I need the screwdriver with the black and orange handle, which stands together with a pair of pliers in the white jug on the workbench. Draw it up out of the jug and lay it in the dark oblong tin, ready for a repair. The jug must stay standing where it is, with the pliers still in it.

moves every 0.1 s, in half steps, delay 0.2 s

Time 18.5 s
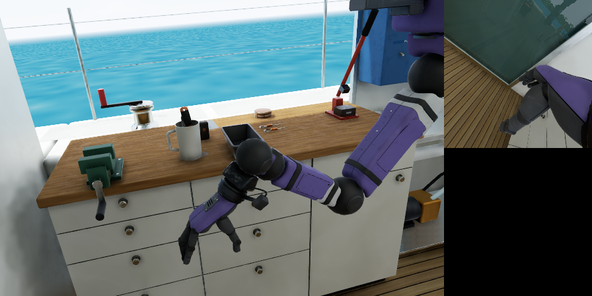C522 R485625392501600500403501477093t515490622i521603619m504605623r487605619l472601598e570619433

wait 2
Ri501500500r500493502l500498501
Ri502500500m501500500r500464501l501481507
Rm502500500r501442485l504457503
Rm502500500r503441464l509440481
Ri501500500r504464462l509453467
Rr503485473
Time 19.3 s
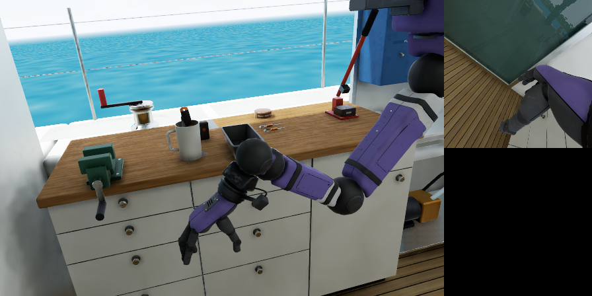C522 R485625392501600500403501477093t515490622i523603619m505605623r487568620l473580605e570619433

Rl502495489
Rr500499495l502499498
R500494500l501499497
R500482500r500500498l501499498e500482500
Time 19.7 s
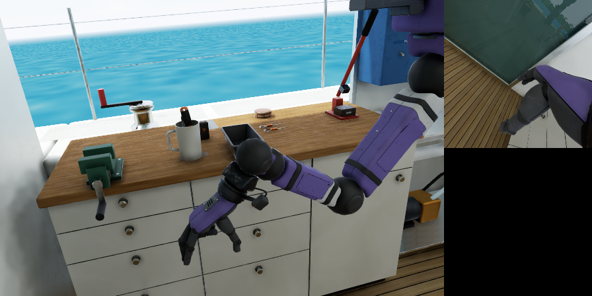C522 R485625392501600500403501477093t515490622i524603619m506605623r491532581l481533574e570619433

R500464500l501500498e500464500
R500450500l501500499e500454500
R500448500e499454498
R500450500e499454498
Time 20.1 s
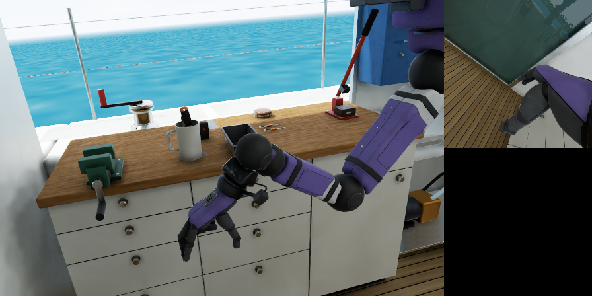C522 R485621392501600500403501477093t515490622i524603619m506605623r491532579l481532572e570615433

R500454500e500456500
R500458500e500458500
R500468500e501460502
R500484500e503472505
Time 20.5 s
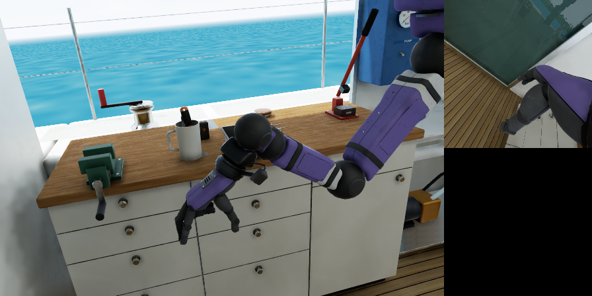C522 R485610392501600500403501477093t515490622i524603619m506605623r491532578l481532571e570605432

hold
hold
hold
hold
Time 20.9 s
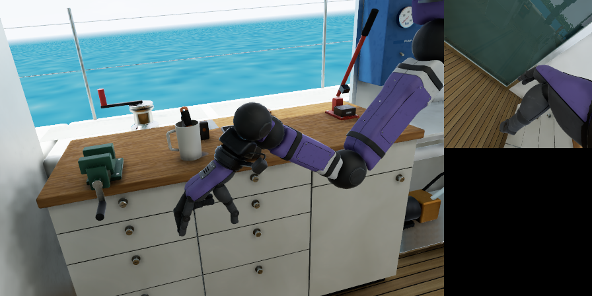C522 R485606392501600500403501477093t515490622i524603619m506605623r491532578l481532571e570600433

R495494525505498504500t500503500i500498501m500498500
R489492553510494508500t500511500i500491503m500489500
R484490580515490512500t500512500i500490503m500488500
R483486593517488515500t500511500i500490503m500488500
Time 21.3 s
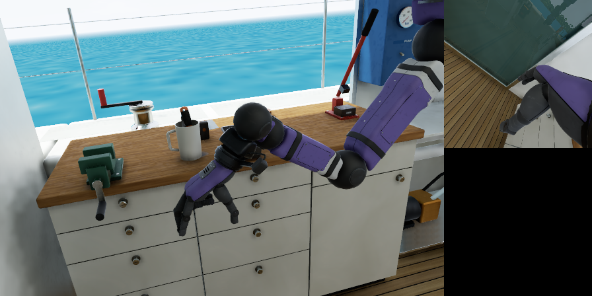C522 R485606394500600501403500476093t515491622i524603619m506605623r491532578l481532571e570600433

R480482604520488516500t500505500i500498500m500498500l501500499
R482484606522488514500t501521499i499490502m500490500r500499497l501500497
R483482605523488516500t500503500i500496501m500496500r500499500l501500500
R486482605523490516500t500499500i500498500m500499500
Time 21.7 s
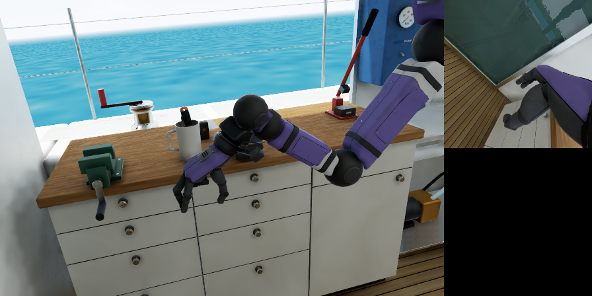C522 R481603413490599513405494468073t515504622i524592622m506592623r491532578l481532571e571602441

R487484607523490516500t500511499i500492501m500492499r500500498l501500499
R485482608523490516500t500497500i500501500m501500500r500501500l500501501
R487482607523490516500t500507499i500497500m500495499r500500498l501500499
R487482607525492517500t500491500i500504499m500504500r500500501l500501501
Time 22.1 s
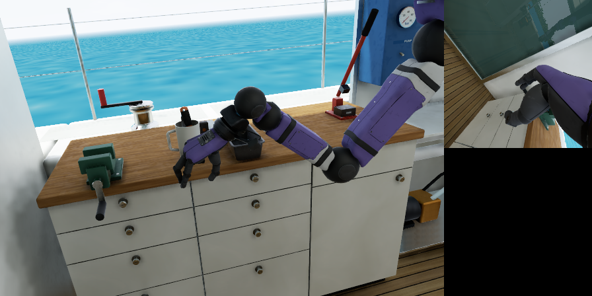C522 R477599436477594527409489459059t515512622i524586623m506586623r492531578l482532570e573605450

R489484606525492517500
R488482604525492517500
R489484603524492515500m500502500
R489482606525492517500
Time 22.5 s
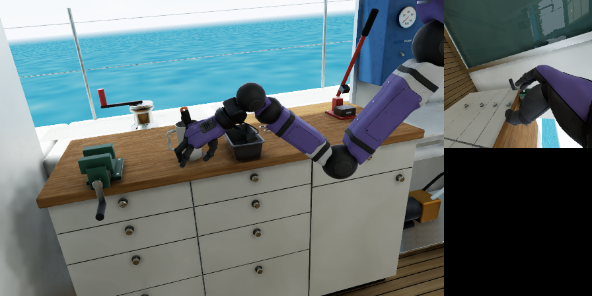C522 R473595458464584540414487451061t515510622i524586623m506586623r492531578l482532570e576606459

R489482606525492517500
R489484606525492517500
R489482606528494517500
R489484606528494517500
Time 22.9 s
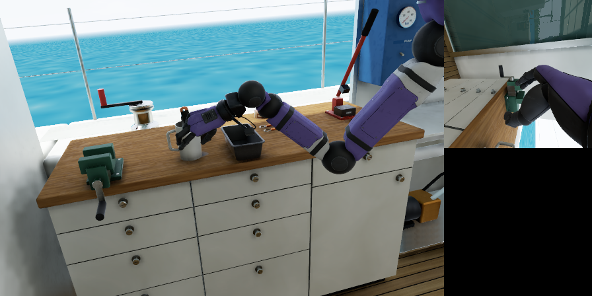C522 R470592481452571552419487443065t515508622i524587623m506588623r492531578l481533570e578607467

R489484606528494517500
R489484610528494517500
R490486608529496519500
R490486608529496519500
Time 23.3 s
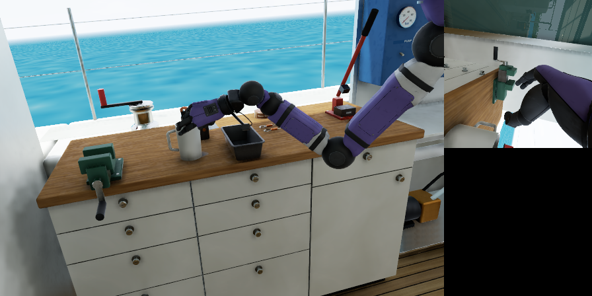C522 R468587504442553561423489437065t515508622i524587623m506588623r492531578l481533570e581606475

R492490606531496518500
R490492608530496516500
R492500599529498514500
R493500591526500514500
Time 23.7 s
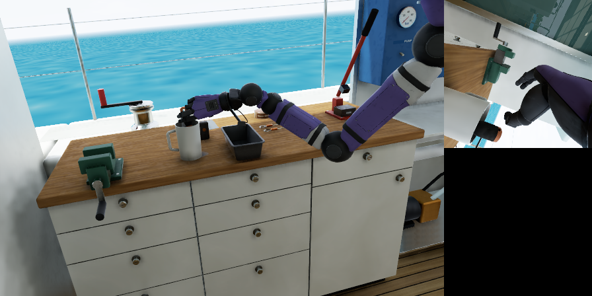C522 R465584527434531568427493432065t515508622i524587623m506588623r492531578l481533570e583605483

R496506570521500510500
R497504550514500507500
R498506523507500503500
R500504507
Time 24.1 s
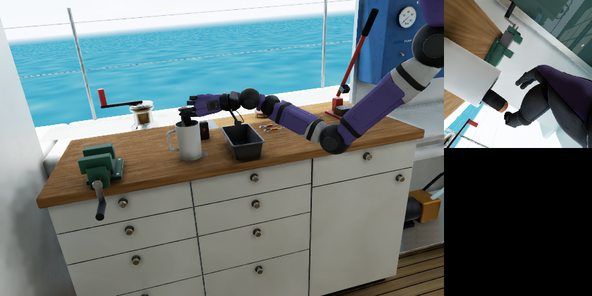C522 R464583546431511572428499431065t515508622i524587623m506588623r492531578l481533570e583601491

hold
hold
R490510507502500499500t500506500i500492500m500495500
R481520515
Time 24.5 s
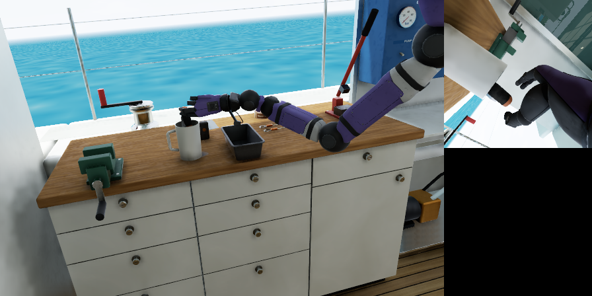C522 R463584549431508572428501431065t515508622i524587623m506588623r492531578l482533570e583601492

R475524524501500497500i500493500m500495500
R475524524501500497500i500494500m500495500
R477518523i500494500m500495500
R484516516t499502500m500495500
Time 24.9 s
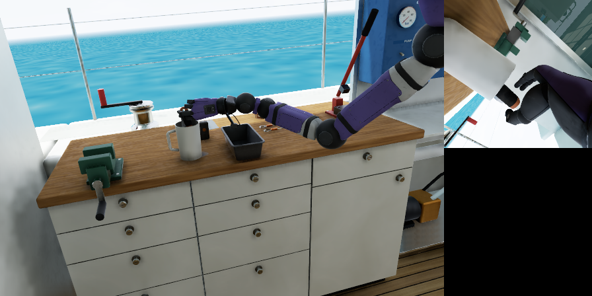C522 R459588552431509572428502431053t516513622i524579623m506582623r492531578l482533570e581598494

R492506510t499503500i500496500m500495500
R498504504t500504500i500496500m500495500
Rt500504500m500495500
Rt500504500i500497500m500495500
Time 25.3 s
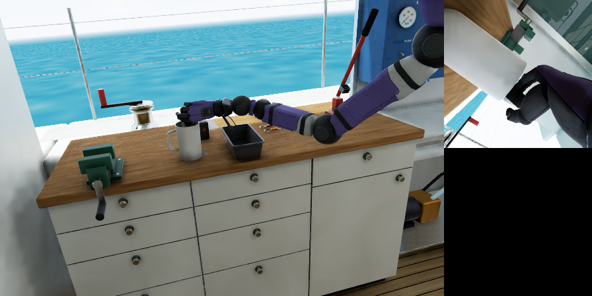C522 R457590555431509572428502431044t515516622i524573623m506576623r492531578l482533570e578595496

Rt500505500i500497500m500495500
Rt500505500i500497500m500495500
Rt500506500i500497500m500495500
Rt500506499i500497500m500495500
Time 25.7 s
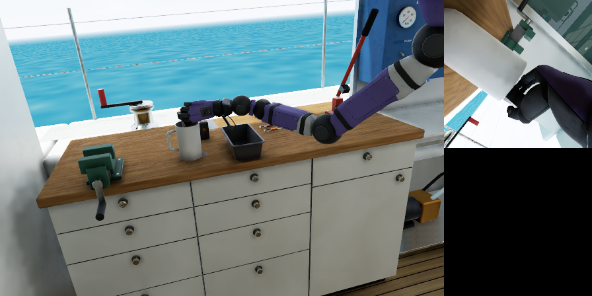C522 R457591555431509572428502431033t515521622i523569623m506569623r492531578l482533570e578595496

Rt500506499i500496500m500495500
Rt500500499i500501500m500495500
Rt500502500i500499500m500499500
Rt501516495i499492498m500494497r500499498l501499499
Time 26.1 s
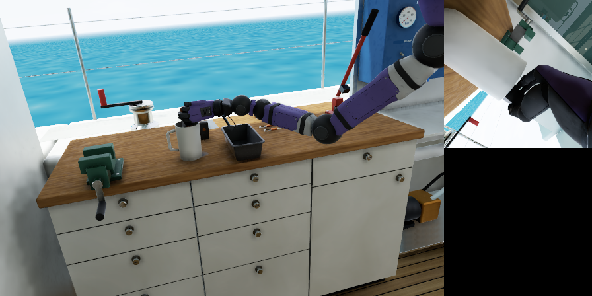C522 R457590555431509572428502431026t515525622i524567623m506564623r492531578l482533570e578595496

Rt503528490i498486497m499488495r500499496l501499496
Rm499488495r500499496l502499496
Ri498486496r500499496l502500496
Rt503524491i498485496m500488494r500499496l502500496
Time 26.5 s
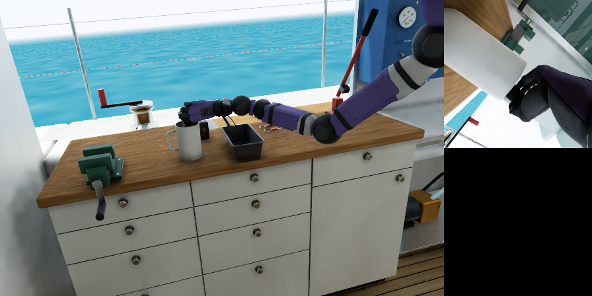C522 R457590555431509572428502431021t515528621i523566623m506562622r492530576l482532568e578595496

Rr500499496l501499496
Rm500489495r500499496l501499496
Rt503525490m499489495r500499496l500499496
Rm499488495r500499496
R500498500t503526490i498484496r500499496l500500498
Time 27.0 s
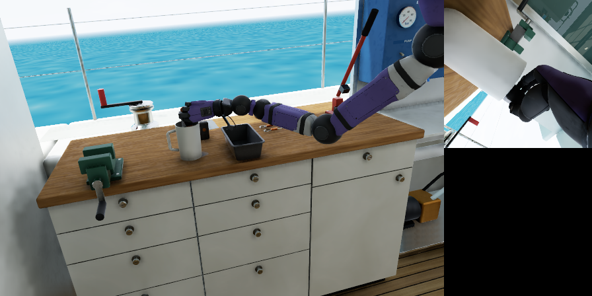C522 R457590555431509572428502431020t515528621i523566623m506561622r492529571l484531562e578595496

R497488502t504527489m500487494r500500496l500501498
R494472506i498483495
R486442512t504528489r500500497
R481418518t504528488i498482495m499486494r500500497
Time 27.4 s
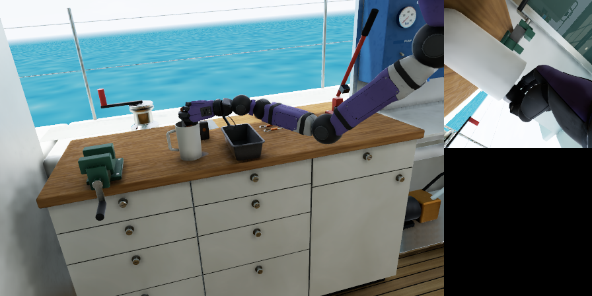C522 R456590555431509572428502431020t515529621i523566623m506561622r492528567l483531558e578594496

R477402520t504532486i498481495m498485493
R479402519
R481402518t505532486i497481494
R482402517
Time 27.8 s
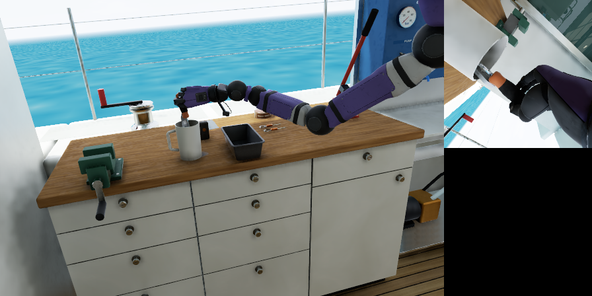C522 R453575559431508572428502431020t515529621i524566623m506561622r492528564l483531557e573587501

R487404513
R491408508
R495422503
R498442501
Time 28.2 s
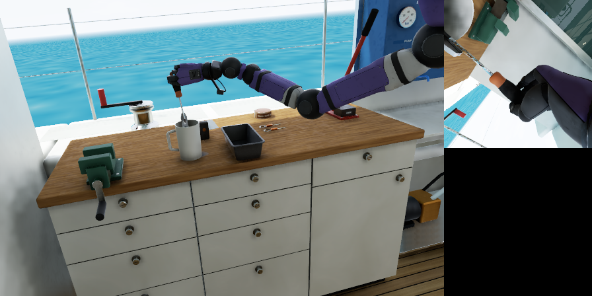C522 R449554562431509572428502431020t514529621i522565623m505560622r492528564l483531557e567574506

R500470500
hold
hold
hold
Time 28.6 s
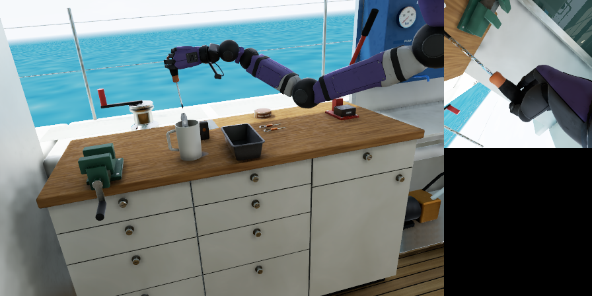C522 R448542562431509572428502431020t515529621i522565623m504560622r492528564l483531557e565567509

R508504502492502496500
R519510504483504492500
R532516508474506491500
R540526509468508488500
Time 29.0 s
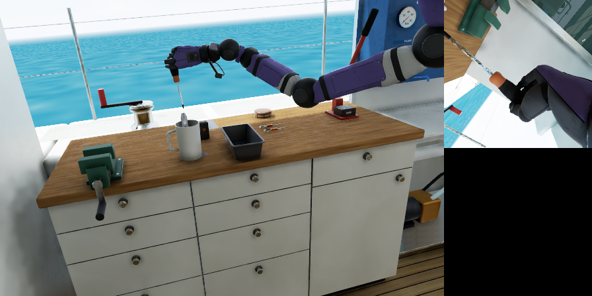C522 R450542563432513572427501431019t515529621i522565623m504560622r492528564l483531557e565567509

R544532512467510486500t504532486
R546538515467510486500
R549544516467512486500
R549548516467514486500
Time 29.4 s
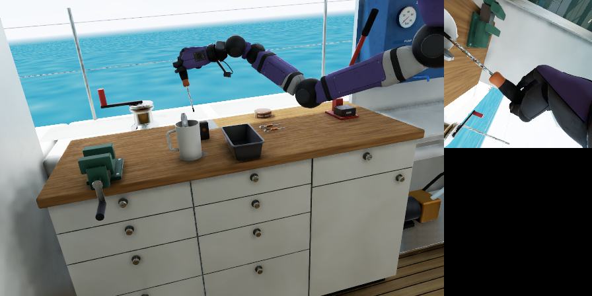C522 R458549565439534571423493437019t514529621i522565623m504560622r492528564l483531557e568568511

R549552516467514486500
R550554517467514486500
R550558517467516486500
R549562516467516486500
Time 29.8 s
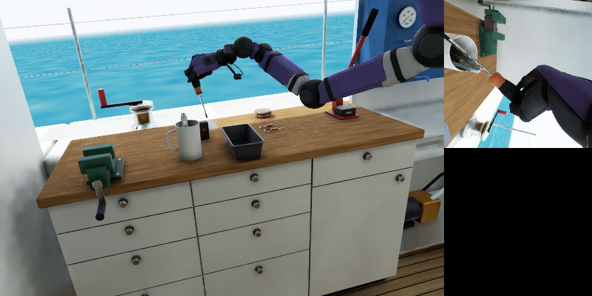C522 R469560568450556566416487447019t514529621i522565623m504560622r492528564l483531557e572570514

R549564516468516485500
R549564516468516485500
R550564514468518488500
R552566513468518488500
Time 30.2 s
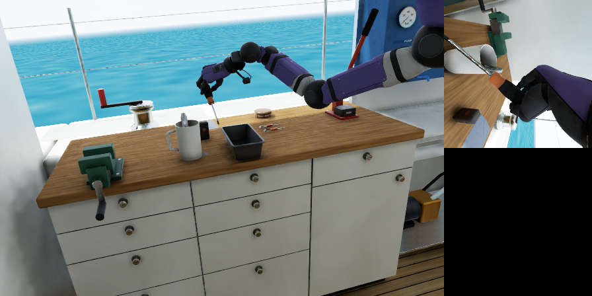C522 R480574571463575556409485461019t514529621i522565623m504560622r492528564l483531557e577571517

R553568511468518488500
R551566512470518487500
R553568511470518487500
R549566508470518487500
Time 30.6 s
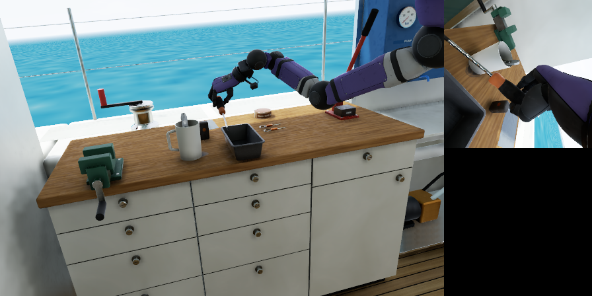C522 R492588573477588540404485477019t514529621i522565623m504560622r492528564l483531557e581573520

R547564505471518488500
R540556502474516491500
R531544503480512492500
R520530501487508494500
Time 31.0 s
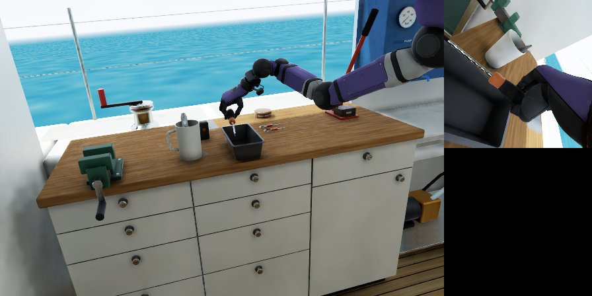C522 R502602573489597523401491492019t514529621i522565623m504560622r492528564l483531557e586574522

R509512499493504497500
R503506498
Rt504532486i499480494m501487494
hold
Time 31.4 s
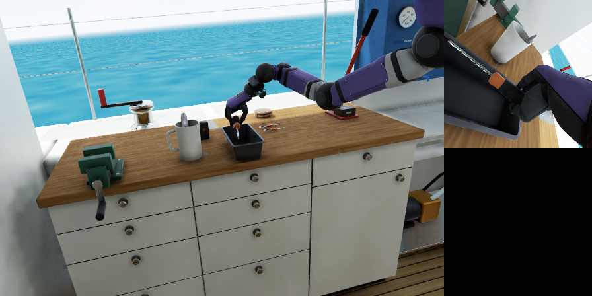C522 R506608573493599515400493498019t514529621i522565623m504560622r492528564l483531557e588575523

R500500500
R501512502
R501526502501500502500
R504542502501500504500
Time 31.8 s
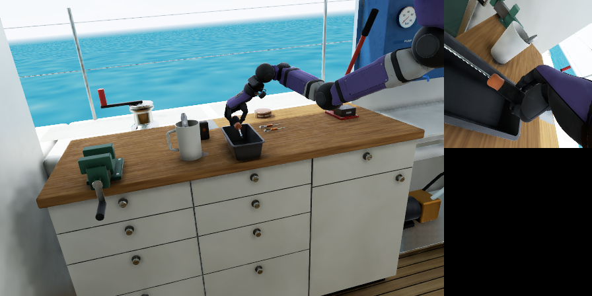C522 R506608573493599516400494498019t512529621i524564623m507561622r492528564l483531557e588575523

R504550502503500508500
R504556502
R500554500t507532486
R498546501
